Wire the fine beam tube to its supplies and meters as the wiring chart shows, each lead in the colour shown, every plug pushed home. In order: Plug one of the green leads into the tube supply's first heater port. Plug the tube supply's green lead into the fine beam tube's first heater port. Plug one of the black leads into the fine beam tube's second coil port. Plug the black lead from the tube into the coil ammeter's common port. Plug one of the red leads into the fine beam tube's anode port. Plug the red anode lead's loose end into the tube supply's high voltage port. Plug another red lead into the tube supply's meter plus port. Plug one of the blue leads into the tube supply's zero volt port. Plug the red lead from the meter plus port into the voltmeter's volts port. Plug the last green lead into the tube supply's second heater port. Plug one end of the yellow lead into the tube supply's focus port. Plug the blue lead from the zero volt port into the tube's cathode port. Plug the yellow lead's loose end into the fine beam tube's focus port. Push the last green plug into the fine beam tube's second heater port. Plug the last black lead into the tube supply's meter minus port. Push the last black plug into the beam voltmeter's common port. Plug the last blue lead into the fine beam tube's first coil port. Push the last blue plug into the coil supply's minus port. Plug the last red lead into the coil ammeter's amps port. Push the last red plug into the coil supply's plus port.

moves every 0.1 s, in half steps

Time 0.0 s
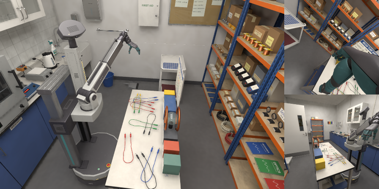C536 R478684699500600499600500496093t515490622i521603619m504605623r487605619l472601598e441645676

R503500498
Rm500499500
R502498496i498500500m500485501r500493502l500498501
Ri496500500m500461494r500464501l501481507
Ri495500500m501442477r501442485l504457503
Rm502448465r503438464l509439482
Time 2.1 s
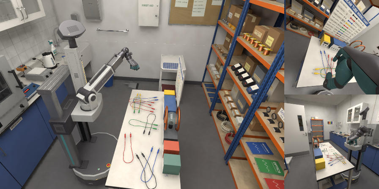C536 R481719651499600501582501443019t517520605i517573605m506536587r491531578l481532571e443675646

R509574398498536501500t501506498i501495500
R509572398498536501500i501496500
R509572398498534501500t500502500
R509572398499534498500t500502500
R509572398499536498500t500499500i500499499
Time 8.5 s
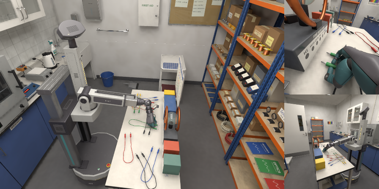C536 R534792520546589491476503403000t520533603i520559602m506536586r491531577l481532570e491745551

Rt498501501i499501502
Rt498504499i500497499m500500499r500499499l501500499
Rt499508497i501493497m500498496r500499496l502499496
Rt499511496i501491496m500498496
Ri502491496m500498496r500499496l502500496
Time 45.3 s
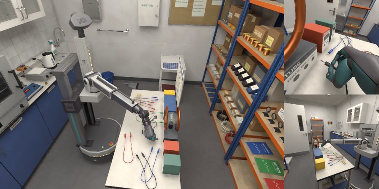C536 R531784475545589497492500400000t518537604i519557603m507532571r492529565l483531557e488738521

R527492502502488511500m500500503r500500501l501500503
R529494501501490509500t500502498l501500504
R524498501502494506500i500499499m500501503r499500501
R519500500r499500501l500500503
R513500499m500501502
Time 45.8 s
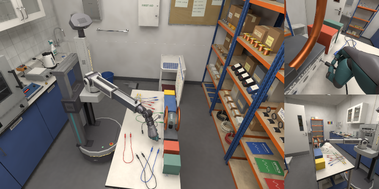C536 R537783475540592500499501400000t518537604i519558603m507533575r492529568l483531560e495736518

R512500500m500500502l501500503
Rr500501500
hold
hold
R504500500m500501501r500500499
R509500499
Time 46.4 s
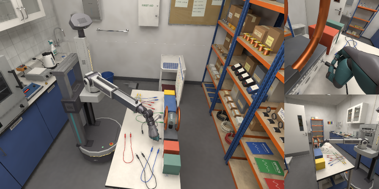C536 R538783475540592500499501400000t518537604i519558603m507533577r492530570l483531562e497736518

R512500500
R510500501
R509500499
R509500499
hold
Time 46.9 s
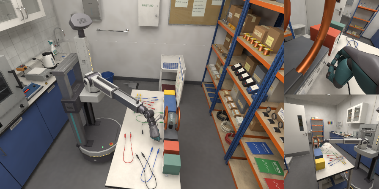C536 R540783474540592500498501400000t518537604i519558603m507534578r492530570l483531562e499736518

hold
hold
Rt501503498i501496498m500500499
R503500501t501505498i501495498m500499497r500499496l501500499
R506500501t501506497m500499496l501500497
R507500500i501495498m500499496
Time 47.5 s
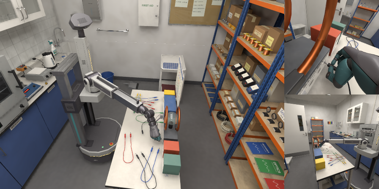C536 R541783474540592500498501400000t519537604i519557603m507533575r492529568l483530560e499736518

R507500500t501508496i501495498m500499496r500500496l500500498
R509500499t501509495i501493497m500500497r500500496l500500498
R510500501t501510494i501492496m500500497
R510500501t502512493i502491495
Rt502513492i502490494
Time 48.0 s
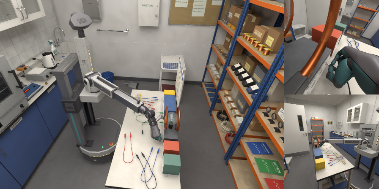C536 R542783474540592500498501400000t518537605i520557603m507533570r492529564l483530557e501736517

Rt502514491i502489493
Rt500510495i500492495
Rt500510495
hold
Rt501510493i502491494
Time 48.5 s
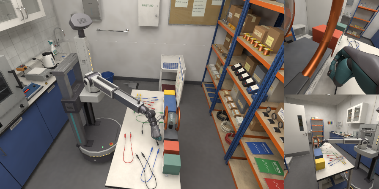C536 R543783474540592500499501400000t518543602i520553601m507533570r492529564l483530557e501736517

Rt502510493
hold
Rt502508495i502493495m500500501r499500500l500500502
Rt500500499i500501499m500500503r499500503
Rt499489501i499510502m499502509r499502510l500501507
Rt499487502i498513503m499502510r500501508l500501509
Rt499488503
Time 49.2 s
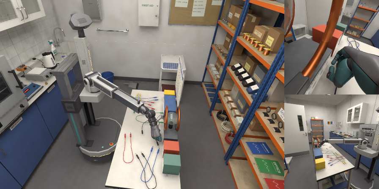C536 R543783474540592500499501400000t517536603i519560603m507534577r492530572l482531563e501736517

Rt501494501m500501504r500501506l500501505
Rt501498500m500501503r500501503l500502504
Rm500501503r500501503l500501502
R500500500i500501500m500501503l500501503
R498500501m500501503l500500502
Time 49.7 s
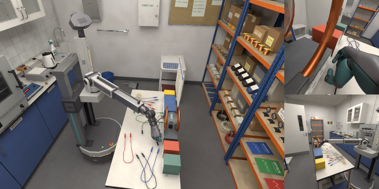C536 R543783474540592500499501400006t518530604i518566605m506535583r492531577l482532568e501736517

Rt500501500m500501503l500500502
R498500501499500498500
R491502501498504497500m500500502l500500501
R479504501498508494500m500500501
R472504501499510491500
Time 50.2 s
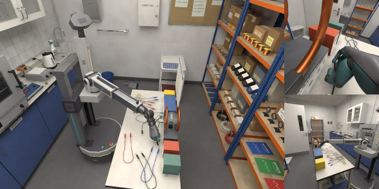C536 R539783474543590498495500400006t518531604i518567605m506536587r492531578l482532570e498737519

R472504501499510491500
R479504501500508493500
R491502501
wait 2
Rt500502500i500499500
Rt500504500i500498500
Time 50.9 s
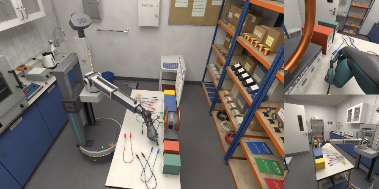C536 R536784474547588496490500400006t518531604i518567605m506536587r492531578l482532570e493738520

hold
R500500500i500498500
Ri500498500
Ri500498500
Rt500501500i501498500
Rt500502500i501497499
Rt500503500
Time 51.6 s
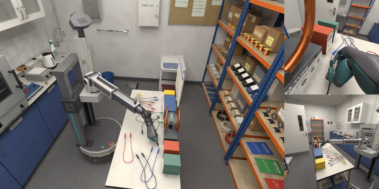C536 R536784474547588496490500400000t518535604i519563605m506536587r492531578l482532570e493738520

Ri500497499
Rt500502500
Rt500502500i500498500
Ri500498500
Rt500502500i500498500
Ri501497499
Rt500502500
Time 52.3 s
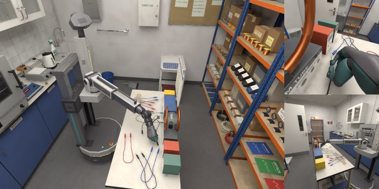C536 R536784474547588496490500400000t518540604i519558603m506536587r492531578l482532570e493738520

Ri501497499
Rt500502499i500497499
R504500500
R510500501t500502500i500498500
R514500500t500502500
R518500498i500498500
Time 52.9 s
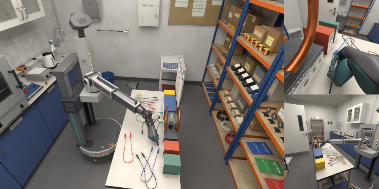C536 R537784474547588496490500400000t518542605i520554603m506536587r492531578l482532570e495739520

R518502498t500499498i500499499
R516502499t500500498i500498499m500499497r500499497l501500498
R512500500m500498496r500499496l501499496
Rt501504498i501496498m500498496r500499496
Rt501505497i501495497m500498496r500499496l501499496
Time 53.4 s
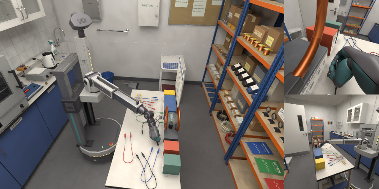C536 R541784474546588496490500400000t517541603i520553602m507534583r492530575l482531567e498739519

Rt500501499i500499499m500498496r500499496l502500496
Rt500501499i500499499m500499496r500499496l501500496
Rr500500496l501500498
Rm500500498
Rt500501500i500501500r500500499l500500501
R500500500t500495501i499506502m500501503r499501503l500500502
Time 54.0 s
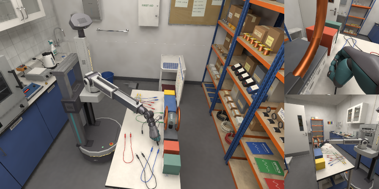C536 R541784474547588496490500400000t517541604i520553602m507533578r492529570l483531562e498739519

Rt499490501i498512503m500502507l499501505
R498500501t500488500i498513503r499501503l499501505
R497492502m499502506r500501503l499501504
R492480503r500501503
R482468502r500501503l500501502
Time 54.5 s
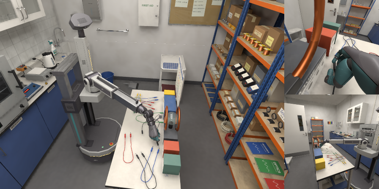C536 R539781474547588496490500400008t517529604i518567605m506536587r491531576l481532567e497737520

R471462502l500501502
R467468504l501500503
R474478504r500500501
R485486502
hold
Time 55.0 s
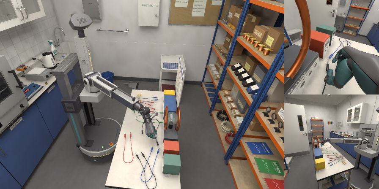C536 R532775474547588496490500400008t517529604i518567605m506536587r491532578l482532570e490731521

hold
hold
R485498502
R465496505
R450492508
R445492506
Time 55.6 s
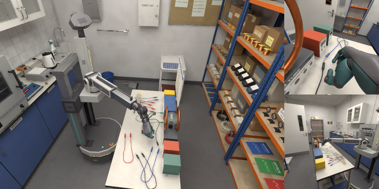C536 R525774475547588496490500400008t517529604i518567605m506536587r491532579l482532570e483730522

R456494504
R473496503
R487498501
hold
hold
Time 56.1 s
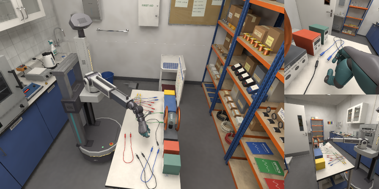C536 R518773476547588496490500400008t517529604i518567605m506536587r491532579l482532570e477729523

hold
hold
R496500509500514500500
R492500521498528501500
R488502534499540503500
R485504540502550503500
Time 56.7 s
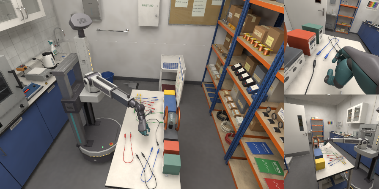C536 R516773480545589487472500404008t517529604i518567605m506536587r491532579l482532570e480729530

R482506542502556503500
R483506544502558503500
R483504544502558503500
R483504544503558505500
R483506544503558505500
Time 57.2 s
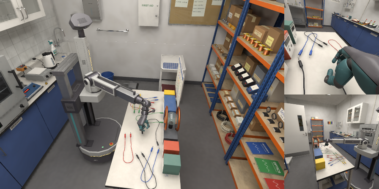C536 R510774491530590468427501432008t517528604i518567605m506536587r491532579l482532570e493729542

R483506544502558503500
R483506544504558502500
R482506542505556504500
R482516542505546504500
R483526541504536502500
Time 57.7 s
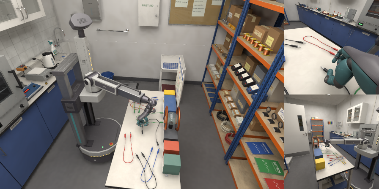C536 R505776501512591460404500473008t517528604i518567605m506536587r491532579l482532570e504731545

R487528532503522501500
R491522520
R496512509
hold
R501502502
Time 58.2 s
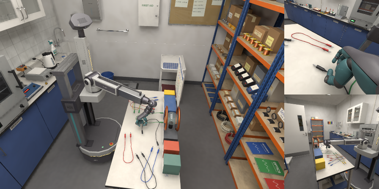C536 R502781507506591460401500486008t517528604i518567605m506536587r491532579l482532570e504734547

hold
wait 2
R504512488497502499500i500499499
R506524472493506497500t500503499i500496498m500500499r500499498l500500499
R508532464492508495500t500501501i500499500m500501500r500500499l500500501
R508536464491508494500t500502500i500498500l500501500
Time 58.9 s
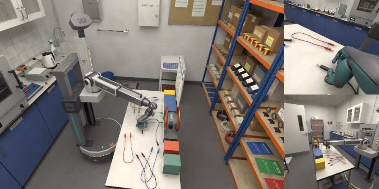C536 R502785503506590457401501489006t517530603i518565604m506536587r491531578l482532570e506739543

R506538475t501506498i501494498m501499497r500499496l501500498
R501534490t500499500i500499500m501500500r500500499l500500501
R501526497499500498500t500499501m500500501r500500501l500500501
R501520502r500500502
R501518502i499504503
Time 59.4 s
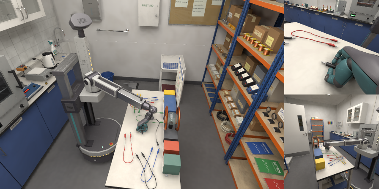C536 R503792498507588453400504491003t518531603i519562603m507536586r491531578l482532570e506745540

Rt499502501i500499502
Rt499504501i500498502
hold
Rt498504501i500497501
Rt498502501i499501502r500500499
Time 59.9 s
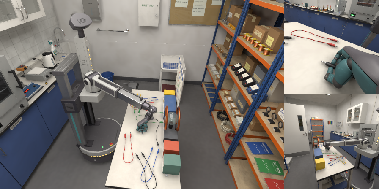C536 R503793499508588453400504491000t520533603i519558602m506536587r491531579l482532570e506745540

Rt498504499i500498500m500500498r500500498l501500499
Rt499508497i501493498m500498496r500499496l501499496
Rt499511495i502491496m500498496r500499496l502499496
Ri501490496m500498496r500499496l502499496
Rm500498496r500499496l502500496
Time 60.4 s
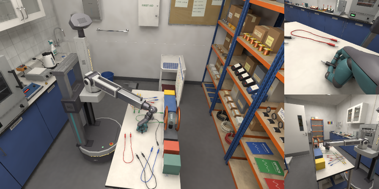C536 R503793499508588454400504491000t520536603i520557602m506534583r491530576l483531567e506745540

Rm500499496r500499496l501500496
Rm500499496r500499496l501499496
Rt499510495m500499496r500499496l500499496
R503502498t499509495i502491496m501499496r500499496l500500496
R502480499498498501500m501499496r500499496
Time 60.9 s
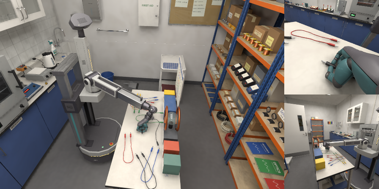C536 R503792499508588454400504491000t520537603i519558603m507532577r492529570l483530560e506745540

R503446501491496501500t499509495m500499496r500499496
R502410506480490498500t499505497i500494497m500499496r500500496l500500498
R503388508470486498500t500503498i499496498m500500497r500500496
R504374510466484498500t500504497i499495497
R505368511466482495500t501505496i501494497m500501498r500500497
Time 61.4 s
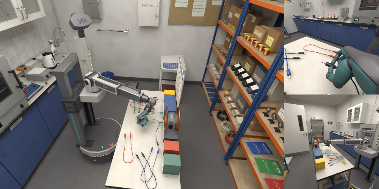C536 R504767499514578438402503481000t518536604i519558603m507532571r492528565l483531556e502729550

R504366514465480494500t500506496i501493496
R505366516467480493500t501507495i502492495r500501498
R506366517469482491500t500508495i501491495
R506368517470482490500t501509495
R510368520470480490500
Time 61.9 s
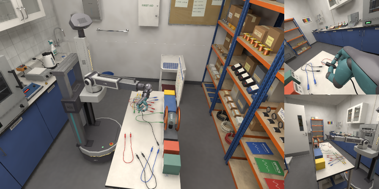C536 R506730503532556423407502463000t519537604i519558603m507532570r492529564l483531556e493707564

R510366520473482491500
R508366521477482491500
R508366521479482490500
R508366521482482490500
R509364518483482492500
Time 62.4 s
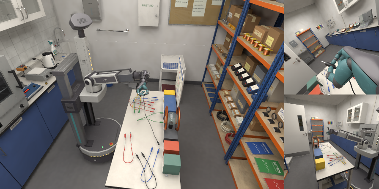C536 R509692509549537421415501447000t519536604i519558603m507532570r492529564l483531556e485684573

R508364516486482492500
R506366513487482491500
R505368511489484493500
R504372507491484494500
R505374504491484494500
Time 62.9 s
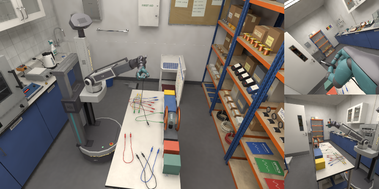C536 R511656512563526427425501434000t519536604i519558603m507532570r492529564l483531556e479658576

R503378501491484494500
R500380500494484494500
R500386500494486494500
R502400499494488494500
R502422499495490496500
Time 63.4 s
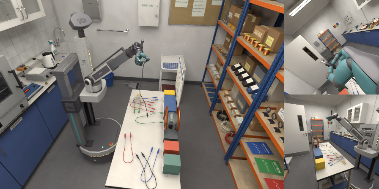C536 R511624513574519435434501425000t519536604i519558603m507532570r492529564l483531556e474633575

R502446499496492498500
R503470501
Rt502507495i502493496
Rt502504497i501496498
R503500498t501503498i501497499l501500501
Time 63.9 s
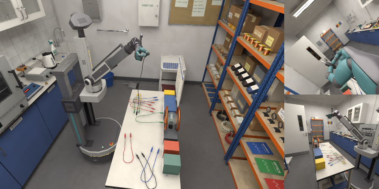C536 R511616513576517438437500423000t519536604i520558603m507532570r492529564l483531556e473627574

Rm500500501l501500502
Ri500496498
hold
R504502500
hold
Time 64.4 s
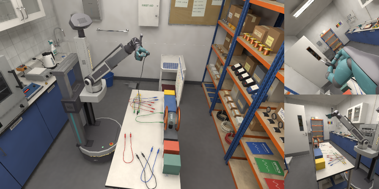C536 R511616513576517438437500423000t520536604i519558604m507532571r492529564l483531556e473627574

R502502499
hold
hold
hold
hold
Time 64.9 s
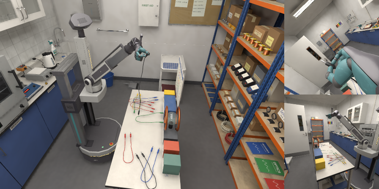C536 R511616513576517438437500423000t520536604i519558604m507532571r492529564l483531556e473627574

R508520497502496503500
R513542494506494506500
R519560493508494509500
R521572492507492512500i501495497
R522576491507492512500
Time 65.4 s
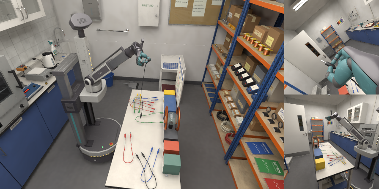C536 R514629511578525443441500420000t520536604i519558604m507532571r492529564l483531556e474635572

R519570493509492511500t500505497i501494497
R516554495508494509500t500506496i501494496
R510536494504496507500t500507496i501493496m500500499l500500501
R507530481504496507500t500506497i501494497
R504532465505494508500t500503498i501497498
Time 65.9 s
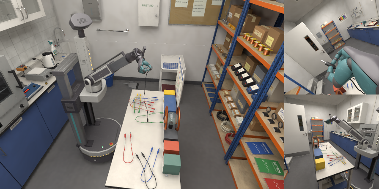C536 R518643509579534448445500416000t520536604i519558603m507532570r492529564l483531557e475643568

R505544447507492512500
R505556433509490514500t500504498i501496498m500500501
R505566426508488516500
R503574427508486516500t500505497i500494497
R502584428508486516500i501493497
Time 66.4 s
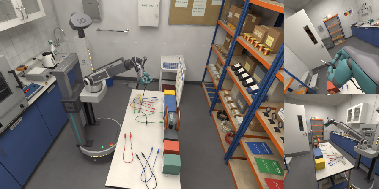C536 R519660491578547459454500411000t520536604i519558603m507532571r492529564l483531557e473651550

R499590427509486518500t500507496i501493496m500500499
R496594427509484518500t501508495i502492495
R492598424507484519500t501509495i502491495
R485598424507486519500
R478598424506486517500
